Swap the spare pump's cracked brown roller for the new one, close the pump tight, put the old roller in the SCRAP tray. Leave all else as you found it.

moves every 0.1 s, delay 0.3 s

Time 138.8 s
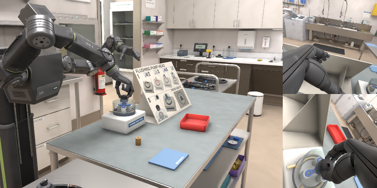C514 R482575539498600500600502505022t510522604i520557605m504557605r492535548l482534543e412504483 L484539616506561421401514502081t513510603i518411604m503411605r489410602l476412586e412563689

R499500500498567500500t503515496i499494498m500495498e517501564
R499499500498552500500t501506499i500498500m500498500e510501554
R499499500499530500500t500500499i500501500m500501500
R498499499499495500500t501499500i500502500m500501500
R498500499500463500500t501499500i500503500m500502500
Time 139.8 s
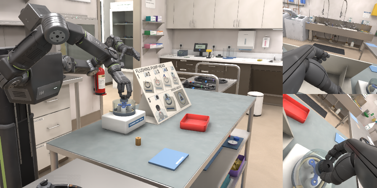C514 R482575539499600500578500438029t511517604i520560605m504559605r492535547l482535543e418501504 L484539616506561421401514502081t513510603i518411604m503411605r489410602l476412586e413563689

R498498499501429499500r500499504
R499498499501429499500r500499504l500500502
R500499498502430499500r500500502
R501499497502430499500
R500500498502429500500t500503500i500498500m500498500r500500501l500500503e522553503
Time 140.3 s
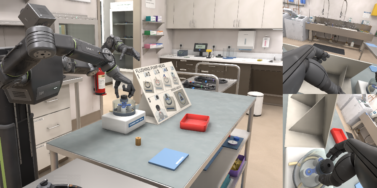C514 R482575540498600498593502536041t512512604i520566605m505566605r492534553l482534546e414513476 L484539616507561421401514502081t513510603i518411604m503411605r489410602l476412586e413564689

R499500499503428500500t500508500i500492500m500492500
R498499500503430501500t500512500i500488500m500488500e529524534
R498499501503449501500t501502500i500499500m500499500
R498498501503472500500t501506499i500498499m500499499r500500499l501500499
Rt501512497i499496498m500497498r500500497l501500498
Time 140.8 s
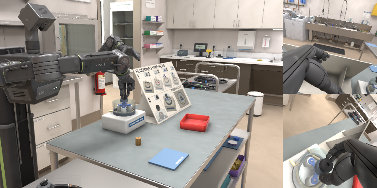C514 R482575539500600498517502598032t512516604i520561605m505561605r492534555l482533550e420534471 L484539616507561421401514502081t513510603i518411604m503411605r489410602l476412586e412564689

R498499498501497500500t501518495i499492498m500493497
Rl500500498
Rt500511497m500494498r500500498l500500498
R498499501t500510498m500494499r500500498
R498499500499511500500t500512497r500500498l501500498
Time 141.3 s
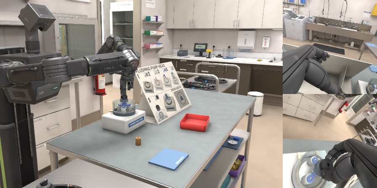C514 R482575539500600501482499598023t514522604i520558605m505558604r492534553l482533548e425537479 L484539616507561421401514502081t513510603i518411604m503411605r489410602l476412586e412564689

R498499500499532500500t500512497i500495499m500496499r500500498e485487480
R498500499499552500500r500500498l500500498
R498499499500563499500t501513497m499496499r499500498l500500498e471464474
R498499499501567499500t502515496i499494499m499494498
R499499500502568499500t503517495i498493499m499493498r500501499l500501499e476437507
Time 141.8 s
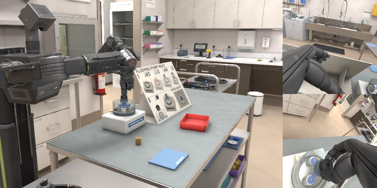C514 R482575539500600499503501600024t513521604i520557605m506557604r492534550l483533546e424535477 L484539616506561421401514502081t513510603i518411604m503411605r489410602l476412586e412564688

R499499500502568499500t503518495r500501499l500501499
R498500500501568499500e489438541
R499500500500569499500t504518495i499493498r500501499l500501499
R500499500500570499500e507471550
R500499499499570499500e518493543
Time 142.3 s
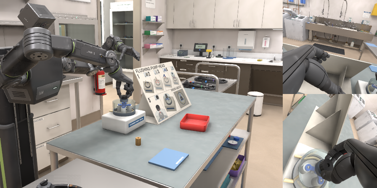C514 R482575539499600499585501553023t512522604i520557605m504557604r492534548l482534544e413514473 L484539616506561421401514502081t513510603i518411604m503411605r489410602l476412586e412564689

R500499499499570499500
R500500499499570499500i499492498r499501499e523504553
R500500500499570499500e520502561
R499500500498561500500t502510498i499496499m500497499r500501500e514501560
R499499500499542500500t500502500i500501500m500501500r501499501e508500547
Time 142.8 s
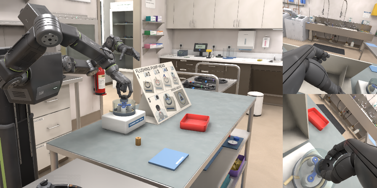C514 R482575539499600501589501455023t513521604i520557605m504556604r492535547l482535543e416502492 L484539616507561421401514502081t513510603i518411604m503411605r489410602l476412586e413563689

R499500500499513500500t501500500i500502500m500501500
R499500499500478500500t501499500i500502500m500502500e496497485
R498500499500451501500t502499500i500503500m500502500
R497500500500436501500t501498500i500503500m500503500e491509436
R497499500500431500500t500494499i500507500m500507500r500500502l500499501e492523425
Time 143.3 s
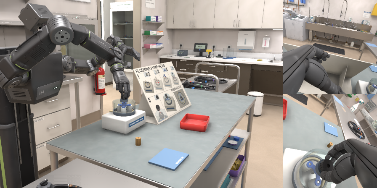C514 R482575539500600500547500412026t512519605i520558605m504558605r492535548l482535543e420502512 L485539616506561421401514502081t513510603i518411604m503411605r489410602l476412586e413563689

R498499500500430499500t499494499m501506500r499499505l500498504
R498498499501430499500t499496500l500499504
R498499499501429500500
R499498499501429500500m500501501r500500502l500500501
R500498498501429499500r500500502l500500501
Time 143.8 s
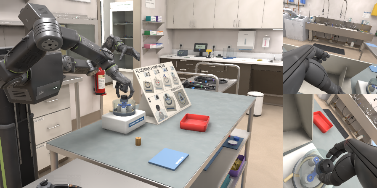C514 R482576539499600499599501485039t513513604i520565605m505565605r492534551l482533545e417506488 L484539616507561421401514502081t513510603i518411604m503411605r489410602l476412586e413563689

R501499498502430499500l500500501
R500499498502429499500r500500502l500500501
R500499499503429500500t500506500i500496501m500495500l501499503e524547512
R499499499503428501500t500511500i500490501m500489500l501499502
R498499501503438501500t500512500i500489500m500489500e528517536
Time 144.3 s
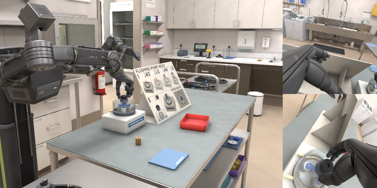C514 R482575539499600497564502577041t512512605i520566605m505566606r492534554l481534548e415523470 L484539616507561421401514502081t513510603i518411604m503411605r489410602l476412586e412564688

R497499501503460501500t500505499i500497499m500497499
Rt501509497i499496498m500497497r500500498l500501498
Rt502517495i499494498m500495497
Rt501518495r500500497l501500498
Rt501518495i499492499m500492498l501500498
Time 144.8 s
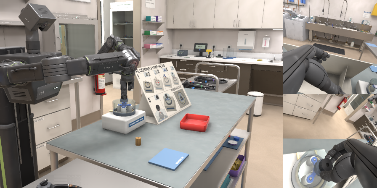C514 R482576539500600500485500599025t513520605i520558605m505557605r492534555l482533550e425536478 L485539616506561421401514502081t513510603i518411604m503411605r489410602l476412586e413564689

R498498501500502500500i499491498m500491497r500500498
R498499500500520500500t501518495r500500498l500500498
R498499500499542500500r500500498l500500498e479484474
R498499499500560499500
R498499500501567499500t502519494m500493498r500500498l500500498e471457479
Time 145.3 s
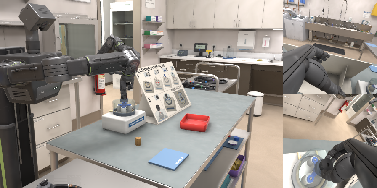C514 R482576539500600500488500599023t512522604i520557605m505556604r492533552l483533546e425536478 L485539616506561421401514502081t513510603i518411604m503411605r489410602l476412586e413564688

R498499500501568499500
R499499500502568499500e479431519
R499499500501568499500t504519494m500492497r500501499l500501499
R499499500501569499500e493446544
R499499500500569499500
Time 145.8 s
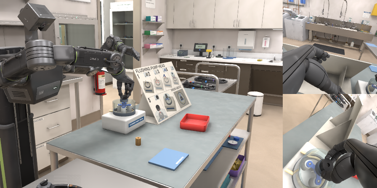C514 R482576539499600498566502575022t511522604i520557605m505557605r492533549l482533544e416523470 L484539616506561421401514502081t513510603i518411604m503411605r489410602l476412586e412564688

R500499500499570498500e513483546
R500498499499570498500t505518494r500501499l500501500e522499543
R500498500499570499500e523503549
R500499499499569499500e520501558
R499499500498567500500t504516496i499494499m500494498e516501564
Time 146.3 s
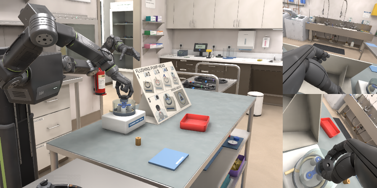C514 R482576539499600500597501474022t511522604i520557605m505557605r492534548l482534543e415502490 L484539616507561421401514502081t513510603i518411604m503411605r489410602l476412586e413564689

R499498500498552500500t501507499i500498500m500498500e510500554
R499498500499530500500t500501500i500501500m500501500
R499499499499495500500t500499500i500502500m500501500
R499499499500463500500t501499500i500502500m500502500
R498499499500442500500t501498500i500503500m500502500e489500448
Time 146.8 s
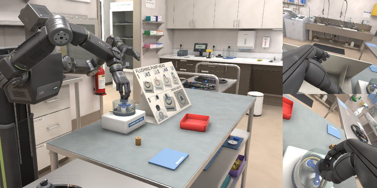C514 R482576539500600500548501412024t511521604i520557605m505557605r492535548l482535543e420502509 L484539616506561421401514502081t513510603i518411604m503411605r489410602l476412586e413563689

R497499500500432500500t501495500i500505500m500505500r500499501l500499501e492517428
R498499499500430500500t501493500i500506500m500507500r500500503l500499503
R499499499501429499500t501495500i500505500r500499503
R499499499501429499500r500499506l500499503
R498499499501429499500r500499504l500500503
